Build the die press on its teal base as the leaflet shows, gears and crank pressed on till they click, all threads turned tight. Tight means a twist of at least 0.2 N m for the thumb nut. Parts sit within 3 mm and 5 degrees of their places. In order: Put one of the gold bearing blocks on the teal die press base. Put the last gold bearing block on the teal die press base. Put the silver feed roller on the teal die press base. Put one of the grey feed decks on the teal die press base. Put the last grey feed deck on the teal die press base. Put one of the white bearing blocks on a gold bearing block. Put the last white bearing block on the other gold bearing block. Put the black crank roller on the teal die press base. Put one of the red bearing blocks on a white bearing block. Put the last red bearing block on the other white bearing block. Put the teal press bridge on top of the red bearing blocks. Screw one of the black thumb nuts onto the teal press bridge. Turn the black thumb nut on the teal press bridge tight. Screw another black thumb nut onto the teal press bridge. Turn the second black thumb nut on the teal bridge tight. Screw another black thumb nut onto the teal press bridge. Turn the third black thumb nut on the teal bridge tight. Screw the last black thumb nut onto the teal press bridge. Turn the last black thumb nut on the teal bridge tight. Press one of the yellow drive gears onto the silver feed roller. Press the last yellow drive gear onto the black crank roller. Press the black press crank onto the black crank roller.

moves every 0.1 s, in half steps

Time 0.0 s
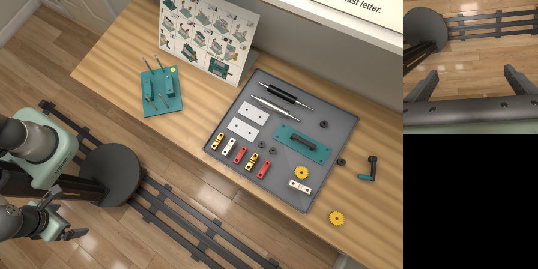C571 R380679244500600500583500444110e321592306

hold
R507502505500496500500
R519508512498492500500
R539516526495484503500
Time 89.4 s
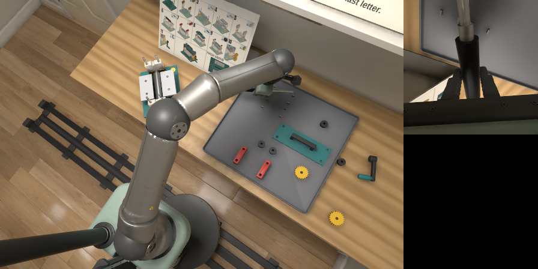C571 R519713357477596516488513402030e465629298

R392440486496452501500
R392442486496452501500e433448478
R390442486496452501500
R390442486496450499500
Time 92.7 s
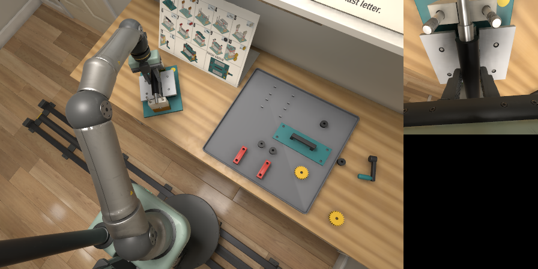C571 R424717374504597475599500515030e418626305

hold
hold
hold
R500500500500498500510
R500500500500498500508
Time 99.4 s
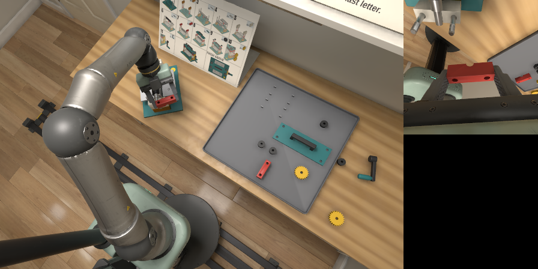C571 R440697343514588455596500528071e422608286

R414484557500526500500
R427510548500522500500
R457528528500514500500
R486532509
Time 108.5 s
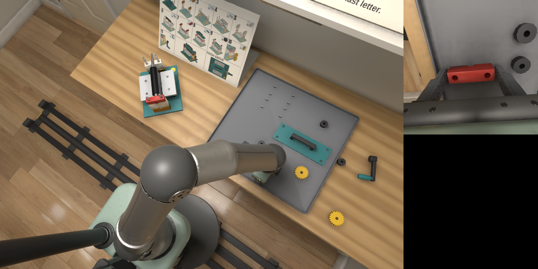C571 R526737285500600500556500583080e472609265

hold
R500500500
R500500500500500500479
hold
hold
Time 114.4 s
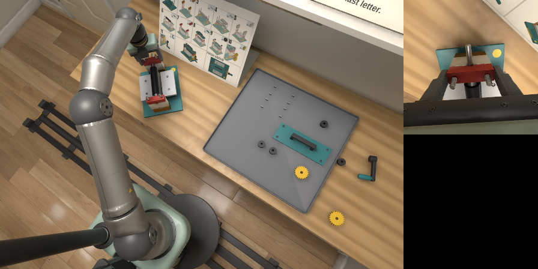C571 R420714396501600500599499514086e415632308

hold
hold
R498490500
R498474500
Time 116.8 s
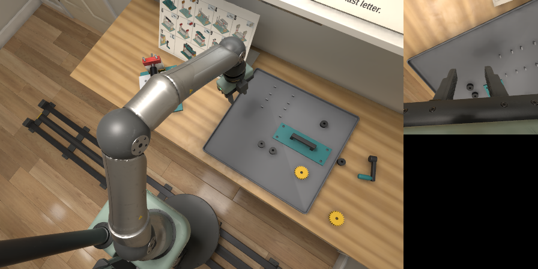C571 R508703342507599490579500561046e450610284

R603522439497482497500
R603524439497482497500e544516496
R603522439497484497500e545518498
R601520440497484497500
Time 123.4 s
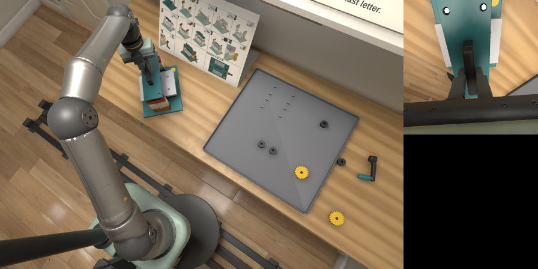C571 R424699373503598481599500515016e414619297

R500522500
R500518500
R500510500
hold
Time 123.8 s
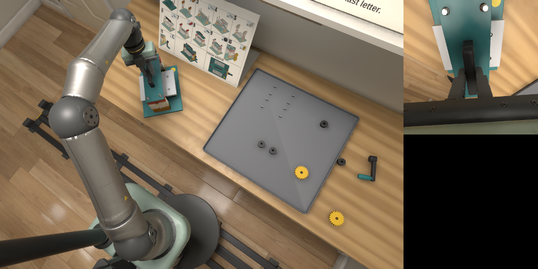C571 R424703373503598481599500515016e414620298

hold
R500498500498500498500
R500492500
R500492500
R500494500
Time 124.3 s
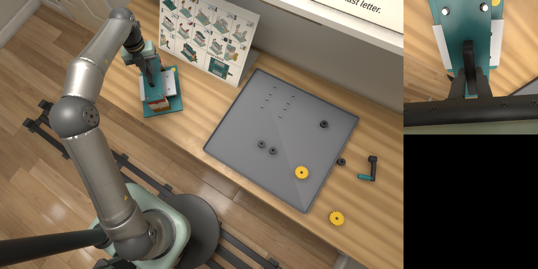C571 R424702373503598480599500515016e414620298

hold
hold
R500502500
R500508500
hold
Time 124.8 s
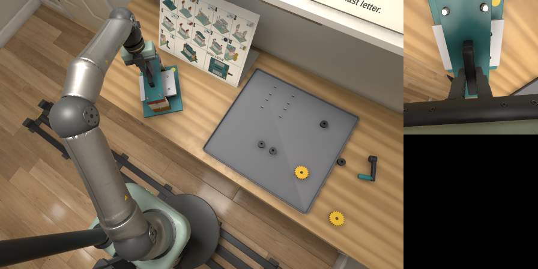C571 R424703374503598480599500515016e414620299

R500502500
R500500500500502500500
hold
hold
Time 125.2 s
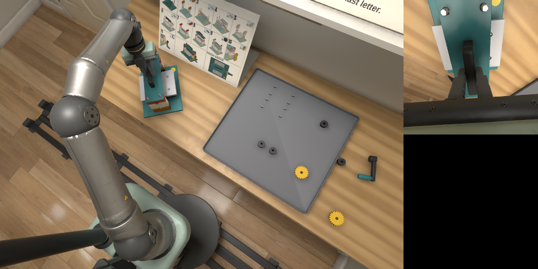C571 R424703374503598480599500515016e414620299

R500502500500500500514
hold
hold
hold
R500496500
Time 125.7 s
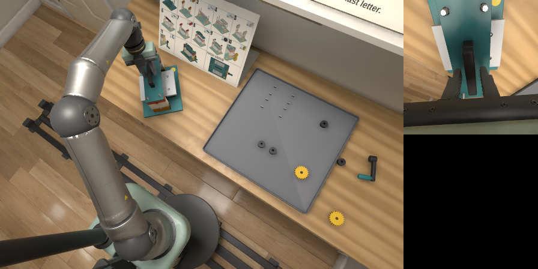C571 R424703374503598480599500515030e414620299

R500482500
R502464498
R509438494500498500500
R522420487502494500500
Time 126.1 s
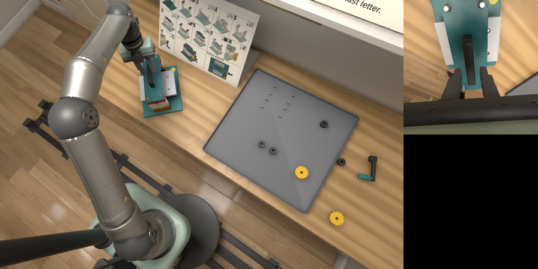C571 R424695373503598480599500515030e415618297

R543420474502490500500
R567432460502484502500
R587456449504480501500
R597478441504478501500
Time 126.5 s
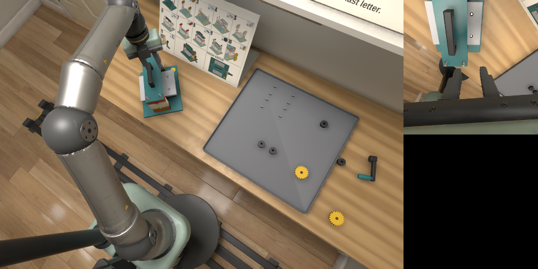C571 R438681365505599484596500527030e421608286

R601492438504476501500
R603500437505476503500e529468448
R603506437505476503500
R603514439504478501508
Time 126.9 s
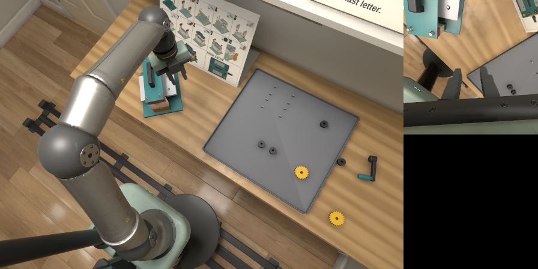C571 R461680350505599488590500544030e428601274

R603524439504478501500
R599532438505476503500
R595542441505478503500
R594550444504478501500
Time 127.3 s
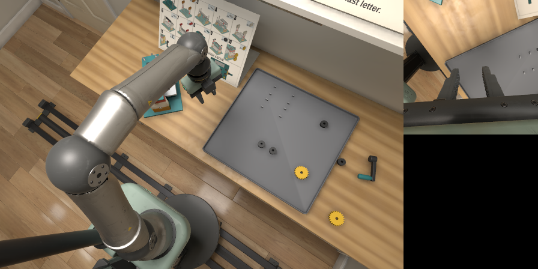C571 R483687337505600493581500559038e436598268

R590558444504480501500
R586564447505480503500
R584568448503480503500
R583570448503480503500e546520522
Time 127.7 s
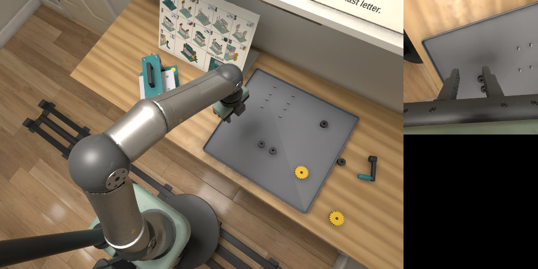C571 R503702325503600497570500571038e445600269

R583570450503480503500
R583570448502482502500
R577570452504482501500
R564566459503484503500
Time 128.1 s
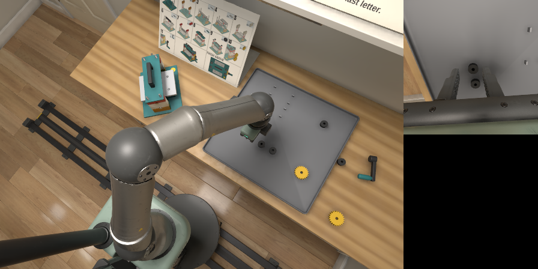C571 R521718313501600499559500581038e458606273

R542554476500490502500
R517540492
R502520498
hold
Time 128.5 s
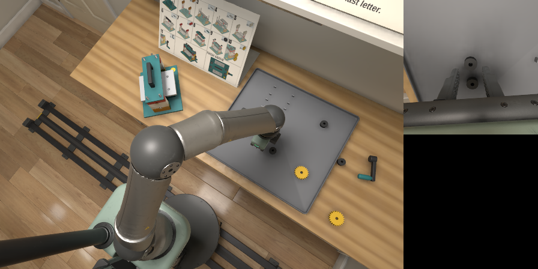C571 R526727310500600500555500583038e465611275

R500500500
R500500500
R500502500
R500512500
R500526500
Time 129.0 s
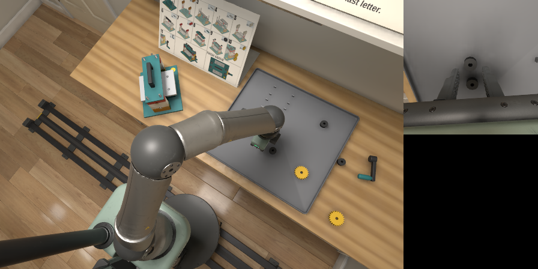C571 R526728310500600500556500583038e466611276

R500538500502500500500
R500542500
R500536498
R498528500
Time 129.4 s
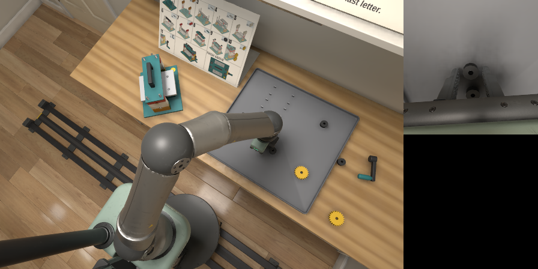C571 R526736310500600500556500583038e469614278

R500514500
R500504500
hold
hold
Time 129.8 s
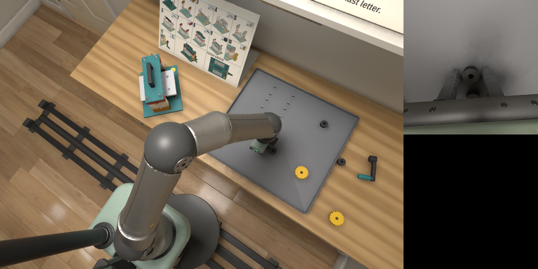C571 R526738310500600500556499583038e470615279

R500500500500500500475
hold
hold
hold
R500498500
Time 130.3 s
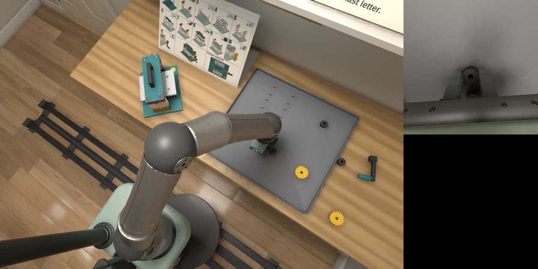C571 R526738310500600500556499583026e470615279

R498484502
R493464504500496500500e478484495
R466448512500482500500
R434440525500468500500
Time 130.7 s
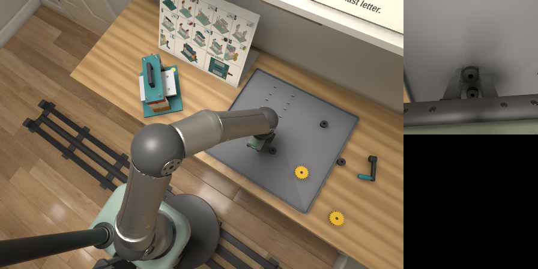C571 R521729312500600501547499588026e465611277

R408446536498458500500
R396458540498450500500
R391462543500446502500
R389462542500446502500
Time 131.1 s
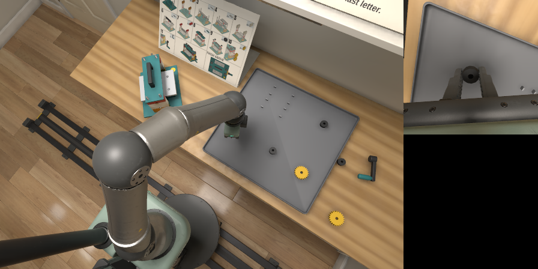C571 R498719321500600501510499599026e452603271

R389462542500446500500
R389462544500446500500
R389462544498446500500
R389462542498446500500e458488489
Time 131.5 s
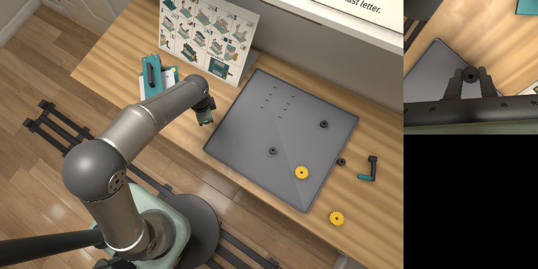C571 R473711331501600500469500595026e443598266

R389462542500448502500
R389462544500448502500
R391462543500446500500
R389462542500446500500
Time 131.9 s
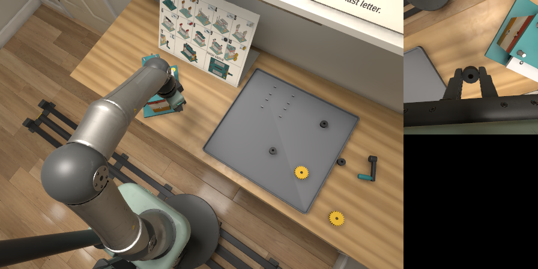C571 R448702341501600500433500574026e435596264

R389462542500446502500
R393466543500448502500
R400486539500452500500
R415510534500460500500
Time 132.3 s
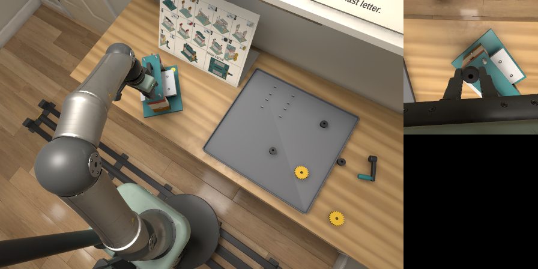C571 R425697349501600500410501543026e431598268

R451528519500476502500
R483534506
R498522500
R500508500500500500500
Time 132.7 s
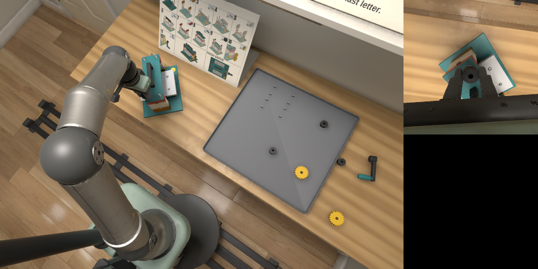C571 R420703351500600500407500537026e430600273

hold
hold
R502500502500502500500
R502502502500504500500
R500510502
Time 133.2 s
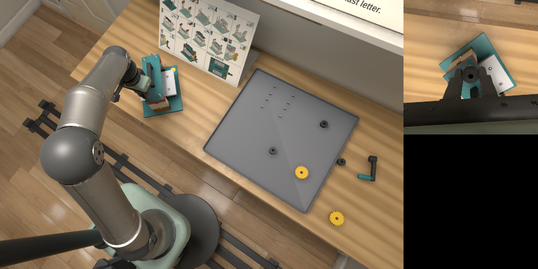C571 R421703351500600500407500538026e430600273

R500518500
R500522500
R500520500e492504508
R500512500
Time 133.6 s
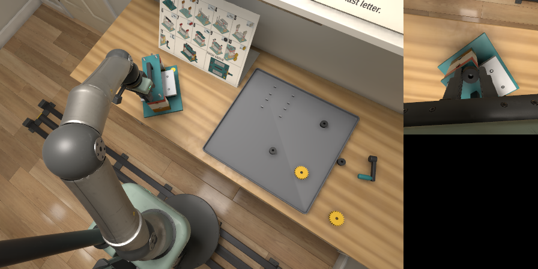C571 R421707352500600500408500538026e430601275

hold
hold
R500502500500548498500
R500502500500598498500
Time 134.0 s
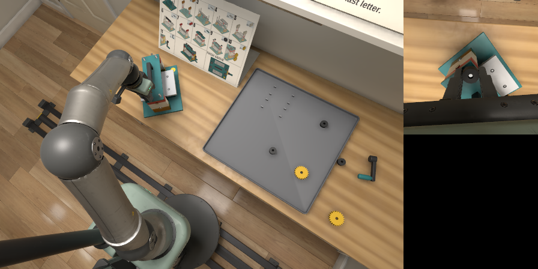C571 R421707352500600500414500551026e429601275

R500502500500612500500
R500502500500612500500
R500502500500614500500
R500502500500614500500
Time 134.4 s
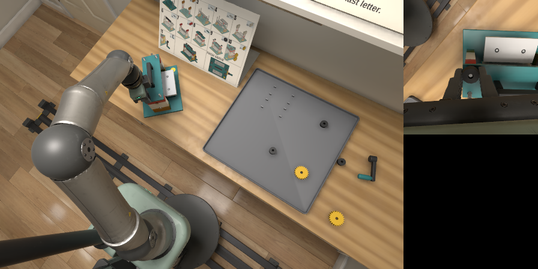C571 R421707351500600500484500599026e425601275

R500502500500614500500
R500502500500614500500e473502500
R500502500500612500500
R500502500500612500500
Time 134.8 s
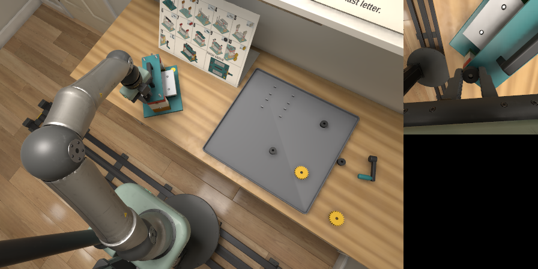C571 R421708351500600500565500576026e419601274

R500502500500614500500
R500502500500614500500
R500502500500612500500e472504502
R500502500500612500500
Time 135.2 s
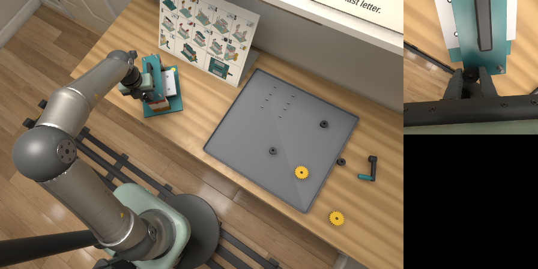C571 R421708351500600500600500499026e414602275

R502502500500614500500
R502502500500614500500
R502502500500612500500
R502502500500612500500e467510501
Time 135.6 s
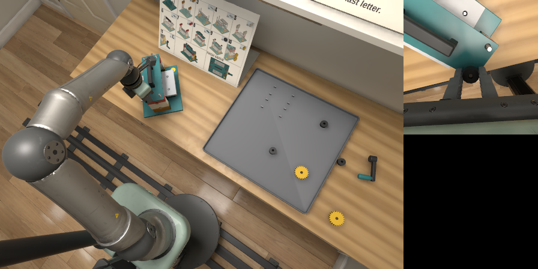C571 R421708351500600500563500423026e409603275

R502502500500614500500
R502502500500614500500
R502502500500612500500
R502502500500612500500
